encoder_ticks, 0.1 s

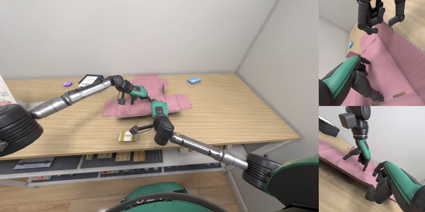R joints 24 30 -58 122 -29 -75 68, 467 -44 53, 52 0 -86, 86 -3 52, 16, tips 17 25 103, 17 70 107, 6 44 74, -10 40 66, -22 39 60. L joints 75 26 -84 68 96 -47 -57, 588 25 13, 25 2 -97, -8 100 0, 72, tips 16 13 122, 15 -105 124, 6 -44 74, -10 -40 66, -21 -39 60. Torso joints 284. Base. Head -8 43. Camera 110 -12 488, 67 -11 -74, -14 -99 1
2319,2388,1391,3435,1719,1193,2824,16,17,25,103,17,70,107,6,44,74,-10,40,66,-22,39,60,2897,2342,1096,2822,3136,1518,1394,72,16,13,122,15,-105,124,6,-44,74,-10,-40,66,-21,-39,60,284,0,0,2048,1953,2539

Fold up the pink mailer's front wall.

2356,2374,1422,3400,1798,1195,2782,13,19,28,106,17,70,107,6,44,74,-10,40,66,-21,39,59,2892,2318,1084,2782,3133,1502,1379,57,19,9,123,23,-91,128,6,-44,74,-10,-40,66,-21,-39,60,283,0,0,2048,1954,2539
